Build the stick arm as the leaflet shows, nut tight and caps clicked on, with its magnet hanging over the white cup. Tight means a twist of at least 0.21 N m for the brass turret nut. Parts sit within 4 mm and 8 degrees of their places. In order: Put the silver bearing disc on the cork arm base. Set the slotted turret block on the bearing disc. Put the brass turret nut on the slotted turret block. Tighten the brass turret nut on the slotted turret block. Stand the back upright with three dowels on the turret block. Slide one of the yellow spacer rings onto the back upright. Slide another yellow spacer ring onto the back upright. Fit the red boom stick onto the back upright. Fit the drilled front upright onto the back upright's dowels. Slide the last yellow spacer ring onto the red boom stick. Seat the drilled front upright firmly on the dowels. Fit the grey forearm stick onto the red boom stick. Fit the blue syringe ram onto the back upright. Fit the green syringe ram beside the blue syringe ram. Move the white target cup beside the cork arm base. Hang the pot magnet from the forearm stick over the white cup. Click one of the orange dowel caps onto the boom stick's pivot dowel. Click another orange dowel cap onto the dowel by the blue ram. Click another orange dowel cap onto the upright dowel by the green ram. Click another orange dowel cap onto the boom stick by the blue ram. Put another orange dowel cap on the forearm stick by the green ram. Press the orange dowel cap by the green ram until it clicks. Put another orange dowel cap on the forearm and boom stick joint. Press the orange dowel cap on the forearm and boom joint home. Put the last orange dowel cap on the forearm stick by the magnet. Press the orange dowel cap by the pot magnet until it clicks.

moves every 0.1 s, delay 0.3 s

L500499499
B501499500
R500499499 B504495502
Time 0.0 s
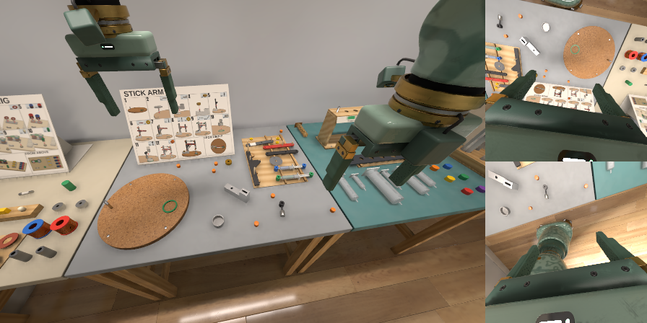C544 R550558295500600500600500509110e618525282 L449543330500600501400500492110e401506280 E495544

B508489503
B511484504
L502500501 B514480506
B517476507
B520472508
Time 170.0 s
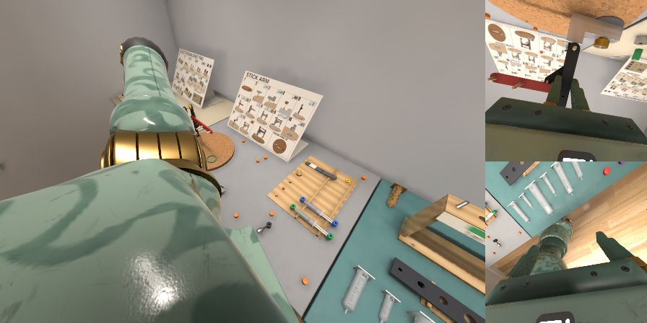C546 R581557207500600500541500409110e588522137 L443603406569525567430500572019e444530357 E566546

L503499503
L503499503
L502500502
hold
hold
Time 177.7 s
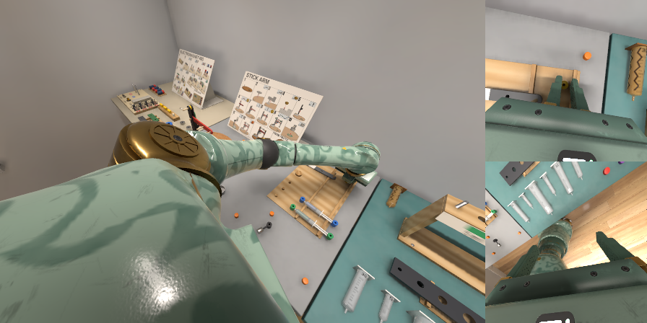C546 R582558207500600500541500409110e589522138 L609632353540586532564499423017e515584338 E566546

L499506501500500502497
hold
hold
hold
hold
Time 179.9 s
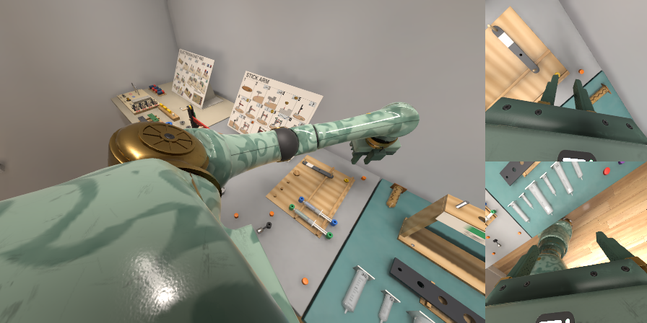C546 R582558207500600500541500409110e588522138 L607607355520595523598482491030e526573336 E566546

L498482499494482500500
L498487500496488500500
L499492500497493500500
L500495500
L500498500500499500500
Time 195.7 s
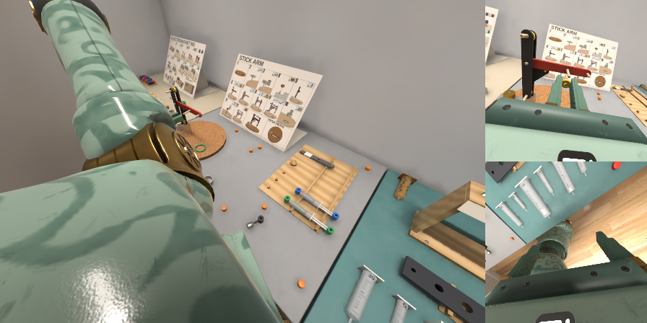C546 R573557203500600500541500409110e586523135 L444579383569499572572499431015e429511342 E566546

L503497500501488498500
L502498500500493499500
hold
hold
hold
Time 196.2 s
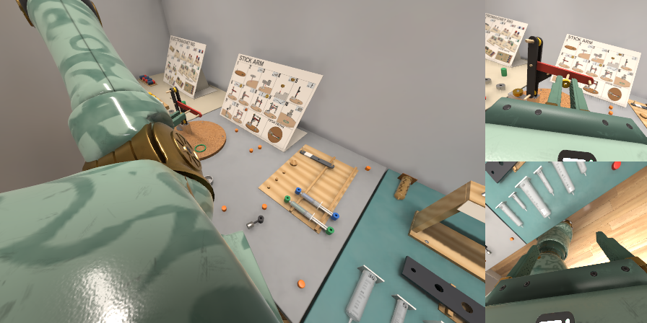C546 R573557203500600500541500409110e586523135 L446577383549495587587498451015e428508340 E566546

L501499501501499500500
L502499503
L502500503
L501500502
L500499501500501500500
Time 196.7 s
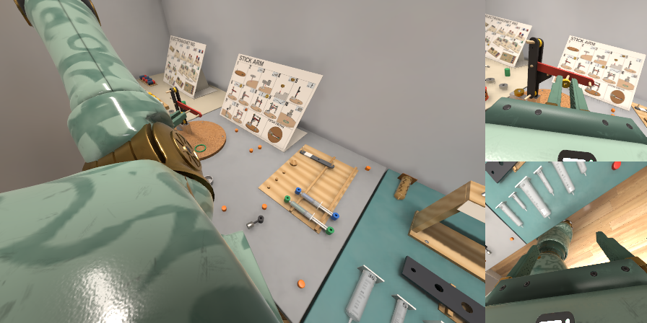C546 R573557203500600500541500409110e586523135 L447577384546495589589498454015e428508340 E566546

L500499501500503500500
L500500501500505500500
L500500501500507500500
L500500500500508500500
L500500500500509500500
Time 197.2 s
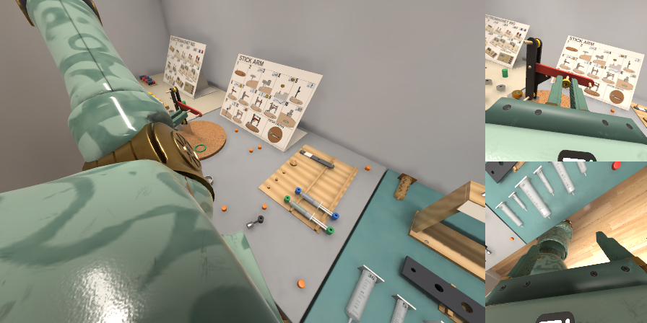C546 R573557203500600500541500409110e586523135 L447577385549494587587498451015e428508340 E566546

L500500500500508500500
L500500501500507501500
hold
L501500501500501500500
hold
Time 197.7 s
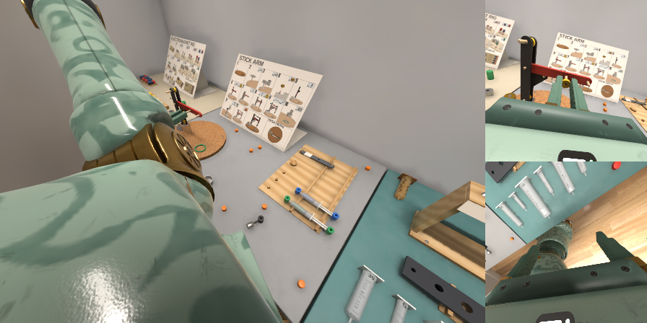C546 R573557203500600500541500409110e586523135 L448577385561494579579498439015e428509341 E566546

hold
L500499500
hold
hold
hold
hold
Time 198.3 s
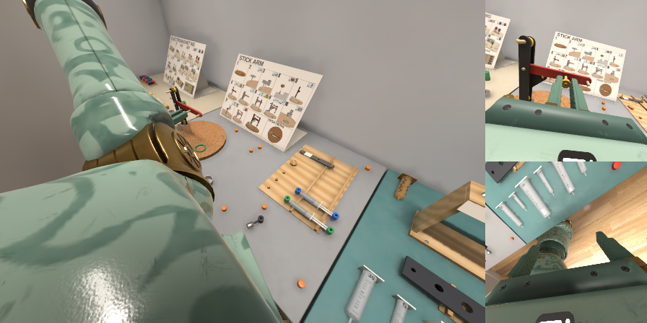C546 R573557203500600500541500409110e586523135 L448577385563495577577499437015e429509341 E566546

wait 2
L500500500
L501500502
L502499503
L503499504
L503500504
L503500504
L503499504
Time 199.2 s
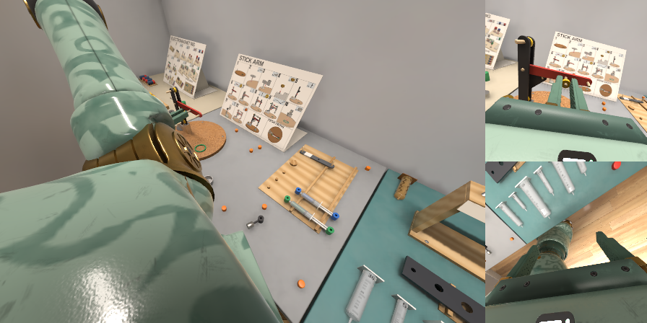C546 R573557203500600500541500409110e586523135 L449577386563495577577499437015e429509341 E566546

L503499504
L503499504
L503500504499500500500
L503500504
L502499503
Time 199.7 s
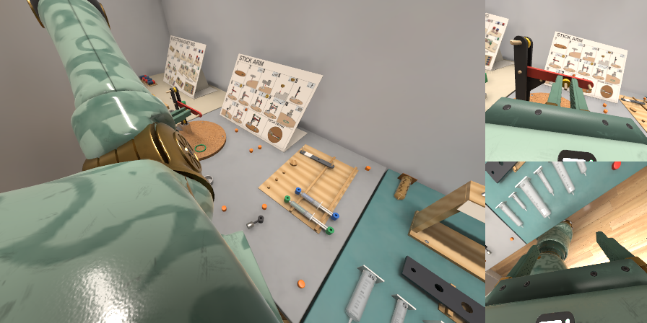C546 R573557203500600500541500409110e586523135 L450576388563495577577499437015e430509342 E566546

hold
hold
hold
L500500499500500501510
hold
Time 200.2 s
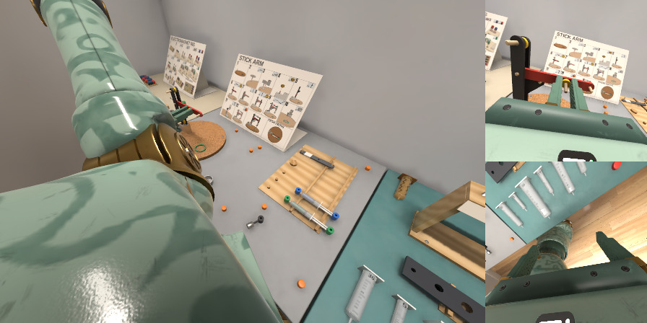C546 R573557203500600500541500409110e586523135 L452576390563495577577498437015e431508342 E566546

hold
L499500500
hold
hold
hold
L496499496
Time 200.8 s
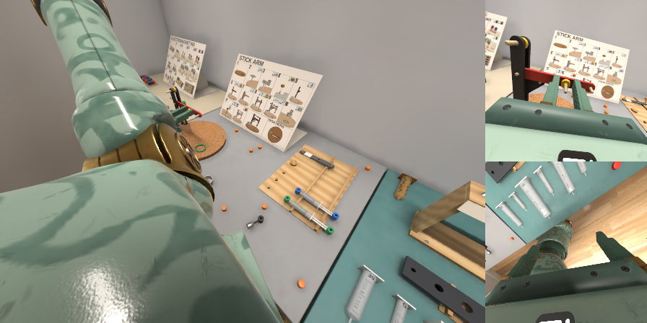C546 R573557203500600500541500409110e586523135 L452576390563496577577499437025e431508342 E566546

L492499492
L488500489
L485500487
L483500490501500504500
L482501497503501510500
L481505507504501515500
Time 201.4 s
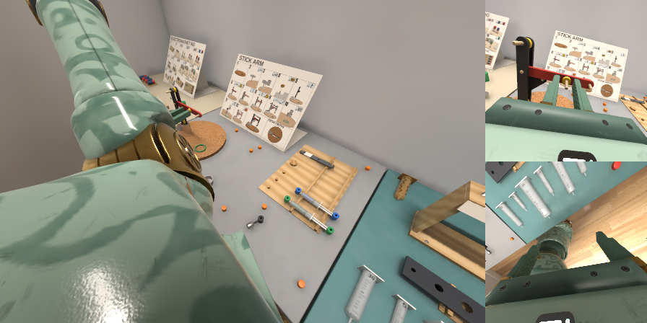C546 R573557203500600500541500409110e586523135 L449576387563496577577499437025e429508341 E566546

L480509515505501518494
L479512520505501521500
L477513522505501523500
L479511519505501521494
L483509515504500517500
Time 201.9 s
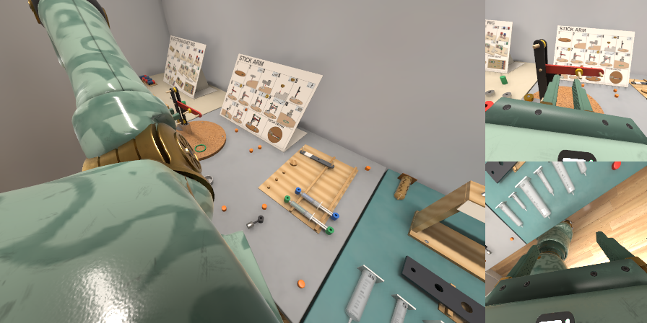C546 R573557203500600500541500409110e586523135 L438579388564505577575518436023e430509342 E566546

L488506511503500511495
L493503507502500507500
L496501503501500503497
L499500501
hold
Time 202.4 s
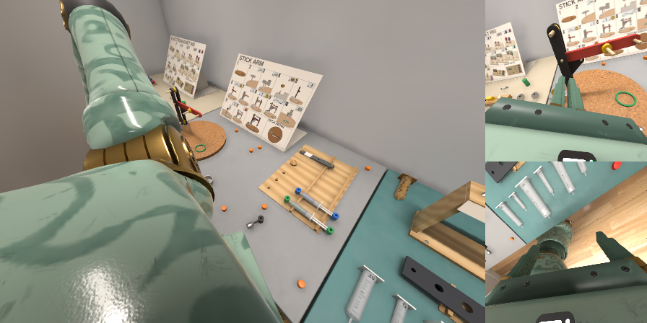C546 R573557203500600500541500409110e586523135 L429584397562520576562547437007e434513347 E566546

hold
L504499504
L509499508
L510500510
L510500509
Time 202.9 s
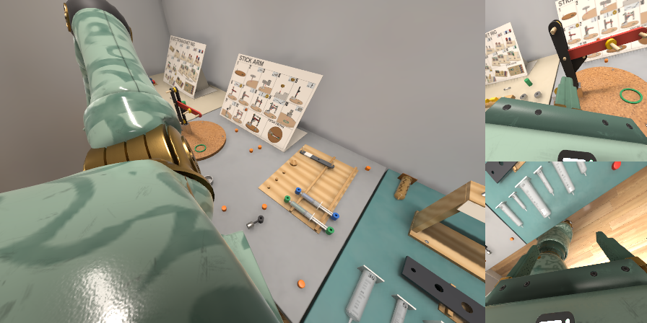C546 R573557203500600500541500409110e586523135 L428585398561521576561549438000e435514348 E566546

L506500505500499501500e507499503
hold
hold
L499499500
hold
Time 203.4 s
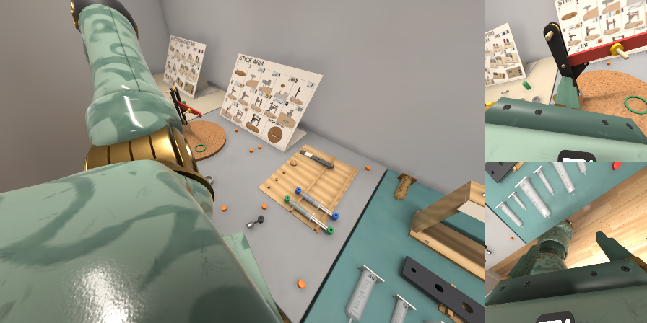C546 R573557203500600500541500409110e586523135 L433585402560522577561550438000e438513349 E566546

L501499502
L503500503
L503500503
L503500503
L503499503
L503499503
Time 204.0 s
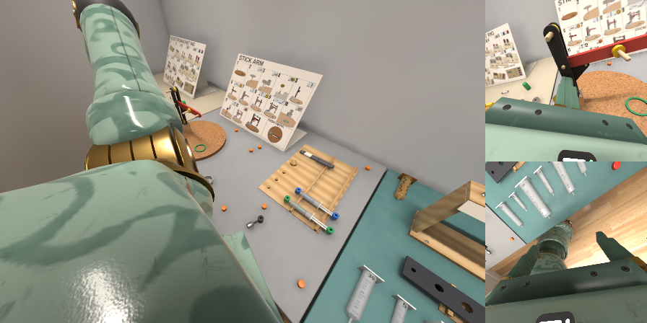C546 R573557203500600500541500409110e586523135 L433585403560522577561550438000e438513349 E566546

hold
L502500502
hold
hold
L497500497
L492500492
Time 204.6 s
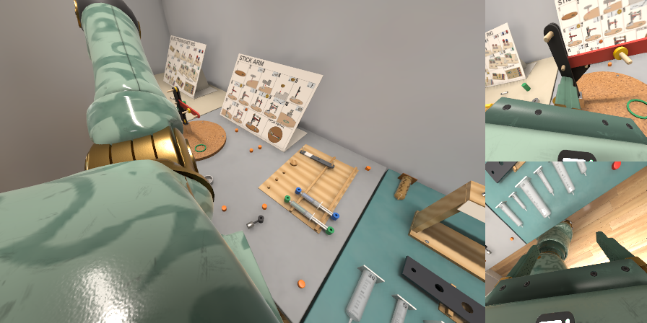C546 R573557203500600500541500409110e586523135 L435584404560522577561550438000e439512350 E566546

L487499486
L483495482500499499500
L485485483503493496500
L490473484507486493500
L496462484510481489500
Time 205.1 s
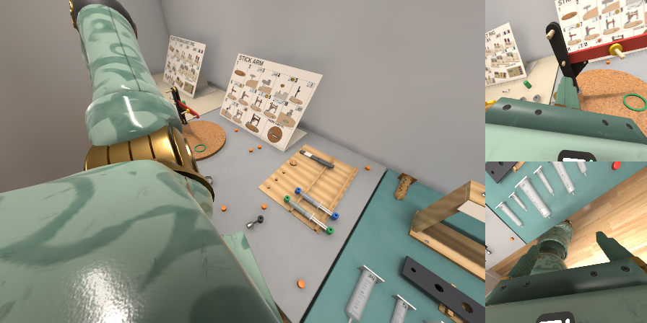C546 R573557203500600500541500409110e586523135 L430584400560521577561550438000e437513349 E566546

L502456485513480486534
L512455491515481483500
L522456500516484481500e488481474
L532456513518486477500e485492479
L538459522517487475500
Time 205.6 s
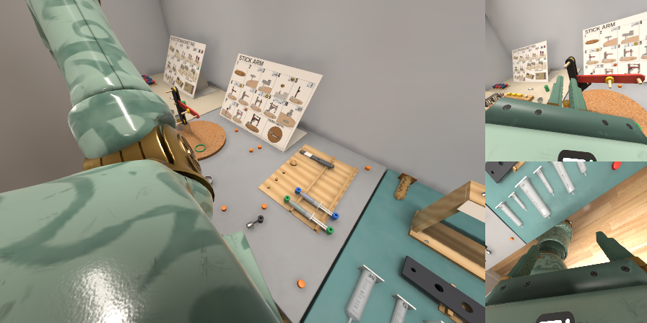C546 R573557203500600500541500409110e586523135 L428566392536498593584543469028e432501339 E566546

L542465527513487473500
L545472529508488473500
L551486527499490472500
L556501522491493473500
L560515513484496475500
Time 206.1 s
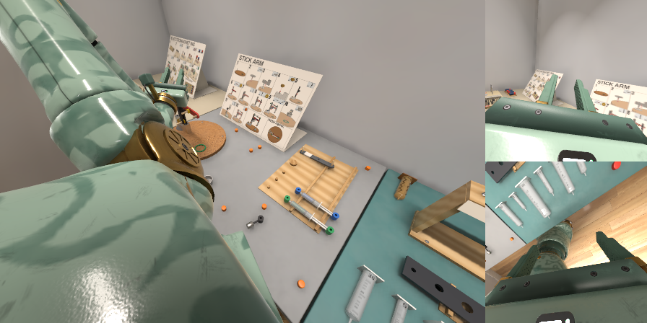C546 R573557203500600500541500409110e586523135 L447545401499464593600504502034e424499329 E566546

L561526505478500478500
L561532498475503481500
L560535491474504484500
L560536485474506486500
L560535480473507487500
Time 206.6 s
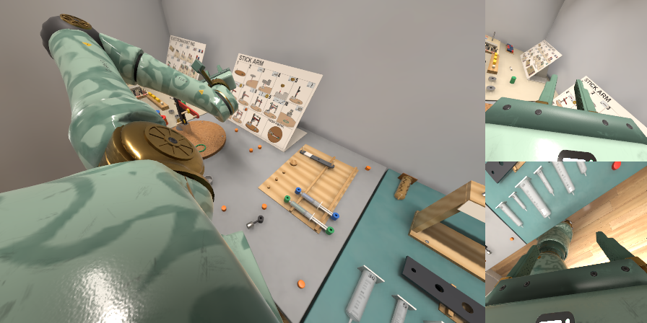C546 R573557203500600500541500409110e586523135 L477551409479495598591463517034e423521343 E566546

L558533475472507488500
L558532472472507489500
L557530469472506490500
L556528467472505491500
L556527465471504492500
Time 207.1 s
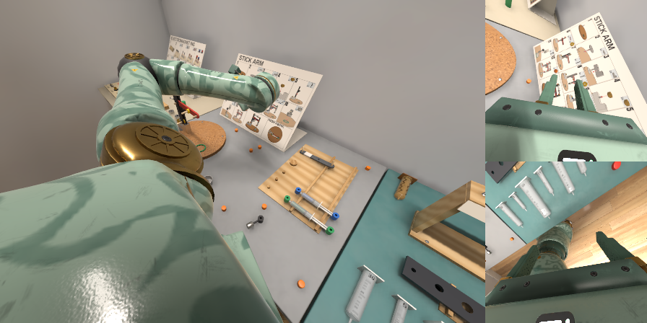C546 R573557203500600500541500409110e586523135 L510570399495547588583453530034e439537356 E566546

L556526464471503492500
L556525464471501494500
L554525466470498496500
L551527471470494498500
L546529477472490501500
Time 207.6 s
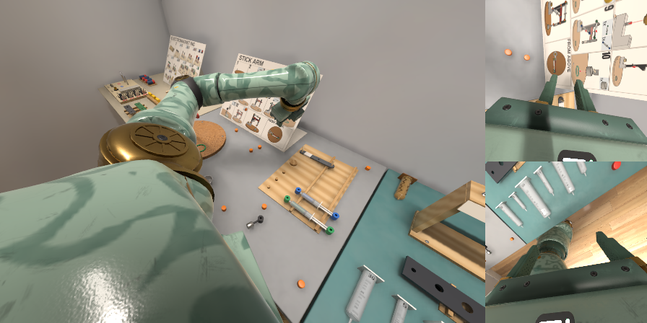C546 R573557203500600500541500409110e586523135 L541585380511585551579462548034e463551362 E566546

L537527482476490502500
L528522487482491502500
L517515492488493502500
L509509495493495501500
L503505498
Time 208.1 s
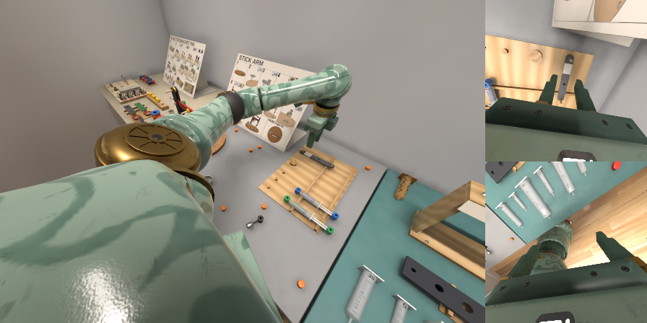C546 R573557203500600500541500409110e585523135 L566599367507600504571492570034e490560359 E566546

L500502500499499500500
hold
hold
hold
hold
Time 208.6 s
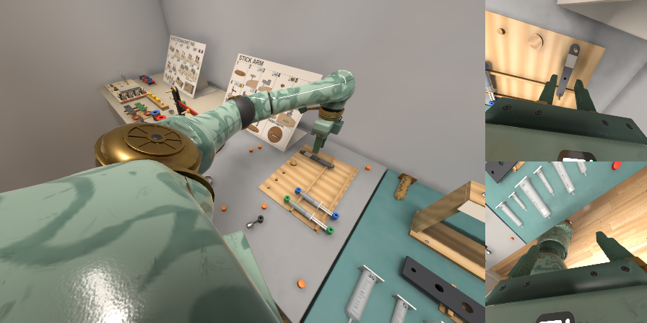C546 R573557203500600500541500409110e586523135 L570602365505600494567501575034e497561356 E566546

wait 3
L499513502501504500500
L499525503502507499500
L499524502501505499500
L499516500
L499510500
L499507500501500500500
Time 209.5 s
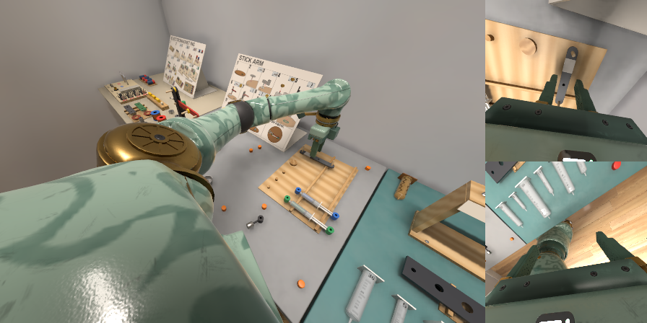C546 R573557203500600500541500409110e586523135 L570608366505600495570500571034e497564356 E566546

L499505500
L499504500
hold
hold
L500499500500500500466
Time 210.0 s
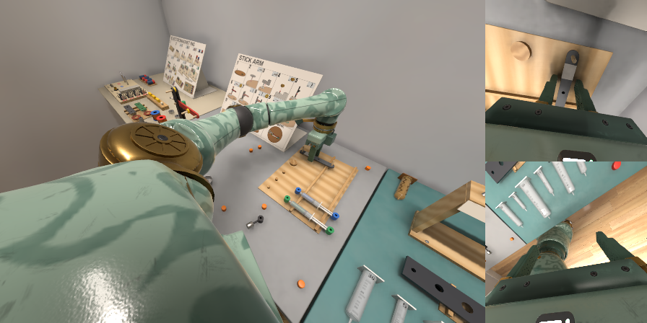C546 R573557203500600500541500409110e586523135 L570614366505600496572499570034e496567355 E566546

hold
hold
hold
hold
hold
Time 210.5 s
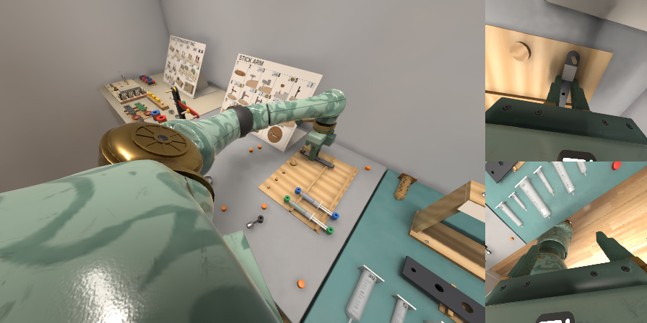C546 R573557203500600500541500409110e586523135 L570615366505600496572499570019e496568355 E566546

L500495499
L500491499
L499486500
L499483501501501500500
L499484501504505500500
L499488502509510500500
L499489503512513500500
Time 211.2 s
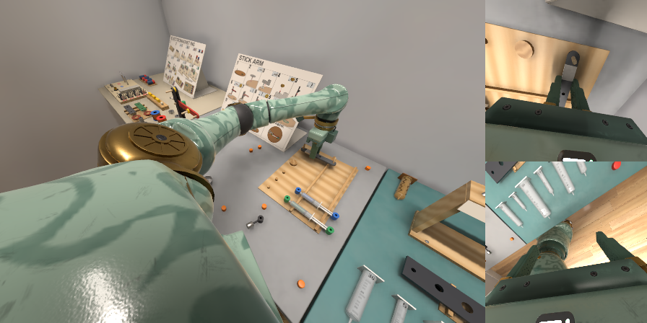C546 R573557203500600500541500409110e586523135 L570610366506600496572499570019e496566355 E566546

L499489503513514500500
L499487504515515500500
L498485504517516500500
L497484504519518501500
L497485504520519503500
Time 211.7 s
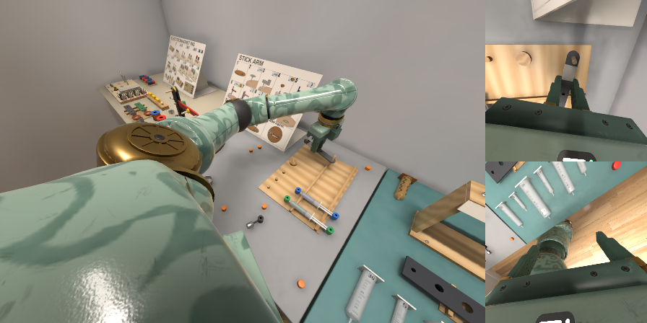C546 R573557203500600500541500409110e586523135 L569604367507599514584487552019e495564356 E566546

L495484504522520504500
L493483503524521505500
L490483504526520507500
L487484505526519508500
L483484508527518509500
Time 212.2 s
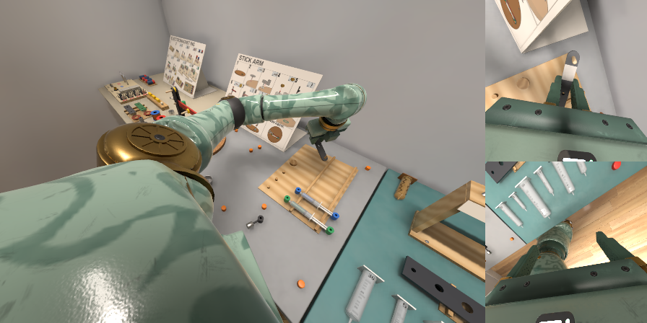C546 R573557203500600500541500409110e585523135 L567595369514587547597478511019e491563358 E566546

L479484511528516511500
L474484514528513513500
L469485517529510515500
L466485518529508516500
L463485519529506517500
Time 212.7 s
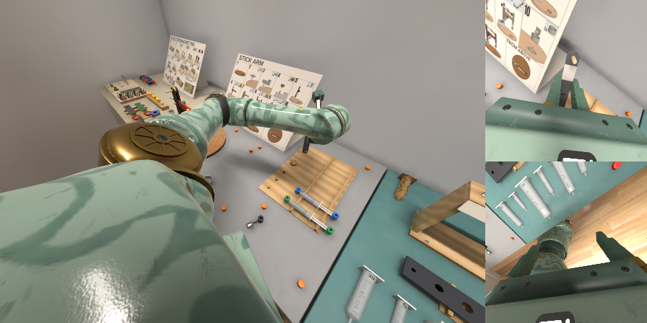C546 R573557203500600500541500409110e586523135 L559586374523557579596502471019e482562360 E566546

L461485518528504518500
L459485517528503519500
L458486515528501520500
L457486512527500520500
L456485509527499521500
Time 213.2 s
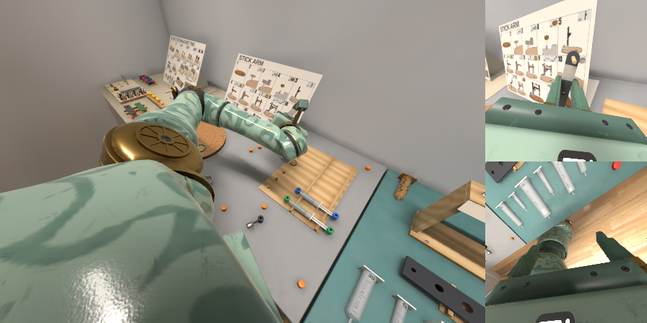C546 R573557203500600500541500409110e586523135 L539578383522516596584548473019e465557361 E566546

L456485506527499522500
L457485502526499522500
L457484498525498522500
L458485493524499523500
L460487489523499525500
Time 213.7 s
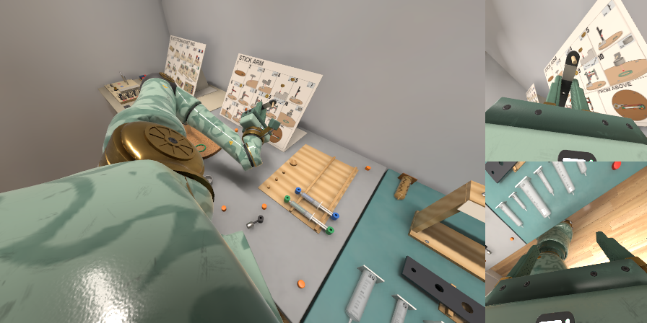C546 R573557203500600500541500409110e586523135 L515571388524475594556583507019e446548359 E566546

L463491485521500526500e481471487
L465496480519501528500
L466503476516502529500
L467509474514503530500
L467510475513503531500
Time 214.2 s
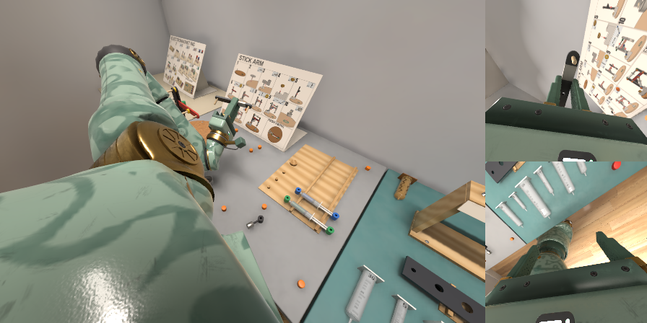C546 R573557203500600500541500409110e586523135 L495565383539454580518589542019e433532352 E566546

L466508477512501532500e503475492
L464506481512500532500e501475490
L463505485511499532500e504476491
L462506492511497532500
L463506499512496531500
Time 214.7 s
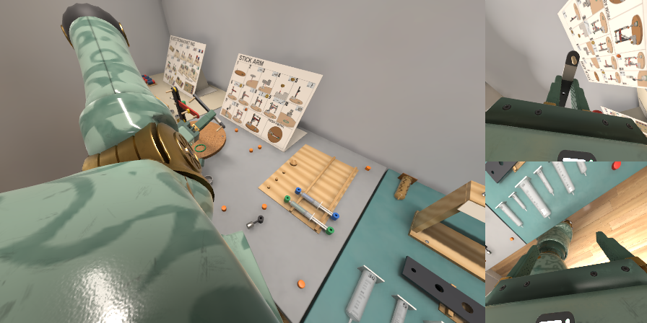C546 R573557203500600500541500409110e586523135 L475569369569469566468568566019e432517347 E566546

L466506508512495527500
L471506515511495522500
L479505519511496517500
L486504521511496513500
L492502518508497508500
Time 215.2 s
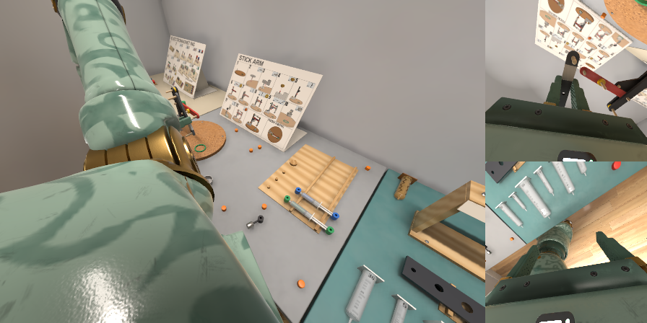C546 R573557203500600500541500409110e586523135 L456572368575496566437525573019e436507345 E566546

L495500513505498505500
L498500507503499502500
hold
hold
hold
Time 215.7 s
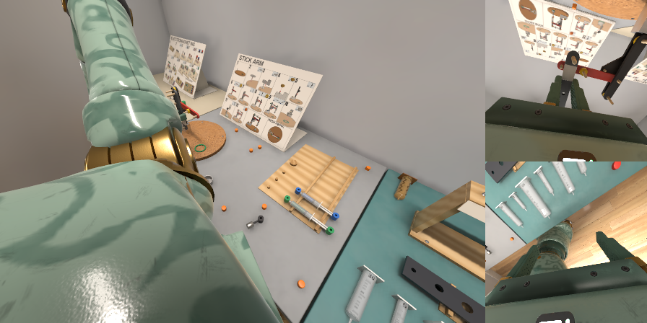C546 R573557203500600500541500409110e586523135 L450573376572500569431501572019e439507347 E566546

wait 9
L504506500501496500500
L508512500501492501500
L510514501500490501500
L510514501500491501500
L510514501500491500500
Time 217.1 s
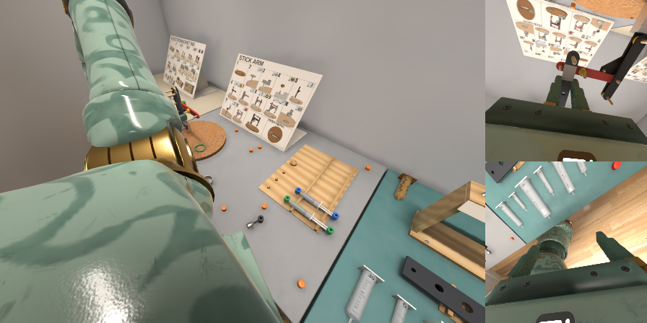C546 R573557203500600500541500409110e586523135 L451575377571499571429501571019e439509347 E566546

L509512501500491500500
L505507500
hold
L500500500500500500500
hold
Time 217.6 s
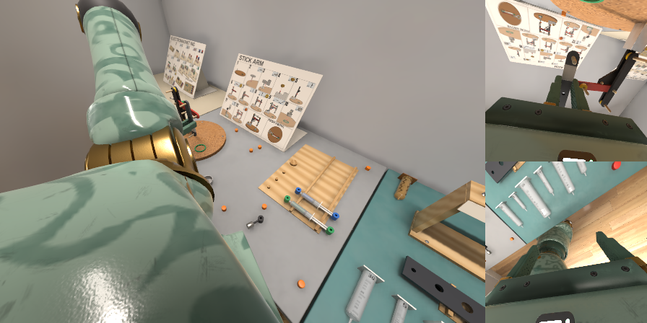C546 R573557203500600500541500409110e586523135 L457582377557499582418500557019e439514350 E566546

hold
L501499501
L503499503501500500500
L503500503
L501500502
L500499501
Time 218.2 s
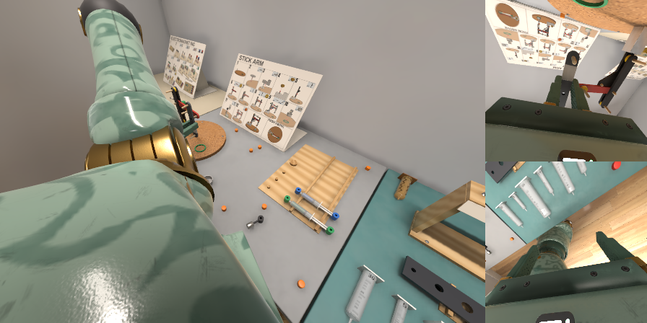C546 R573557203500600500541500409110e586523135 L457583378556500583417500556019e439514350 E566546

L500499501500502500500
L500499501500504500500
L500500500500506500500
L500500500500508500500
L500500500500508500500
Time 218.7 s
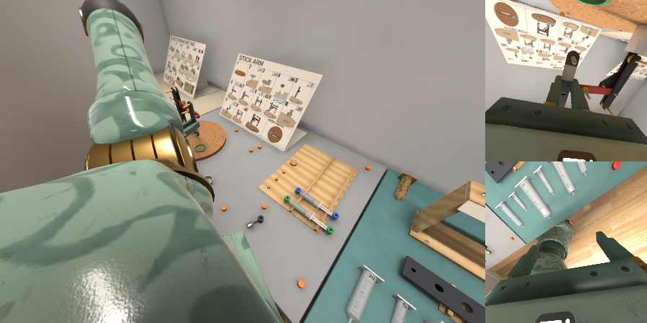C546 R573557203500600500541500409110e586523135 L458583379557499582418499557019e439514351 E566546

L501500500500507500500
L501500500500506500500
L502500501
L503500503500501500500
L503499502
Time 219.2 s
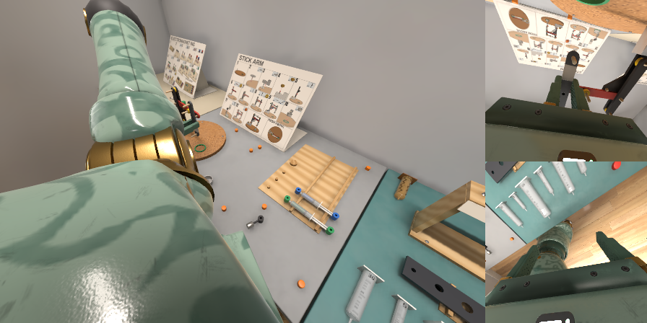C546 R573557203500600500541500409110e586523135 L459583379567499574426499567019e440515351 E566546

hold
hold
hold
hold
hold
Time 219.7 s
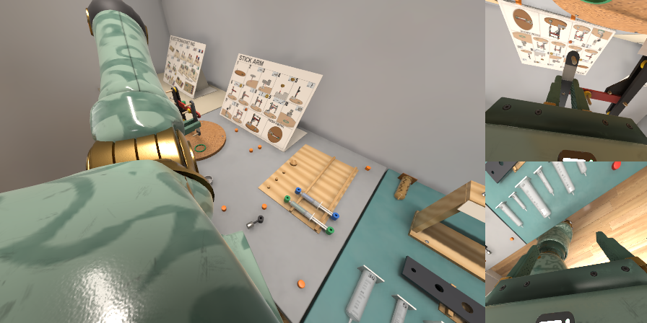C546 R573557203500600500541500409110e586523135 L460583380569499572428499569019e441515351 E566546

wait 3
L501500501
L502500503
L503500504
L504499504
hold
hold
L499500499
L498500498500500500513
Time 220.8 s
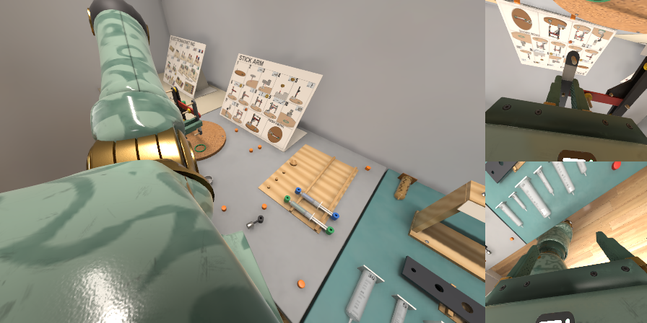C546 R573557203500600500541500409110e586523135 L461583381569499572428499569019e442515352 E566546

L498499498
hold
hold
hold
hold
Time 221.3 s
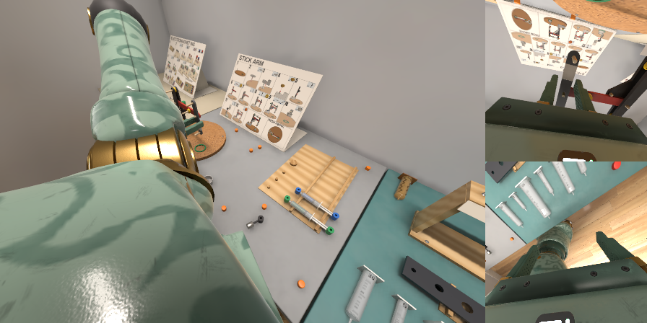C546 R573557203500600500541500409110e586523135 L461583381569499572428499569032e442514352 E566546

L496500496
L492500491
L488500486
L488500482499501499500
L495499477497502497500
